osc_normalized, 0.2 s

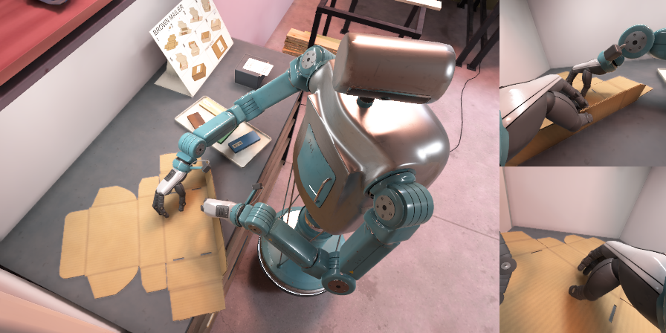R 577 -37 24, 4 54 -84, 94 27 22, 36, tips 15 21 125, 21 72 125, 4 72 125. L 449 -17 59, 6 -59 -80, -97 17 -19, 0, tips 14 -33 123, 21 -46 122, 4 -46 122. Base. Camera 499 443 957, -19 -52 -83, -96 26 5

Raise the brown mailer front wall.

[0.000, 0.000, 0.000, 0.000, 0.000, 0.000, -0.07, 0.000, 0.000, 0.000, 0.000, 0.000, 0.000, 0.000, 0.000, 0.000, 0.000, 0.000, 0.000, 0.000, 0.000, 0.000, 1.00, 0.000, 0.000, 0.000, 0.000, 0.000, 0.000, 0.000, 0.000, 0.000, 0.000, 0.000, 0.000]
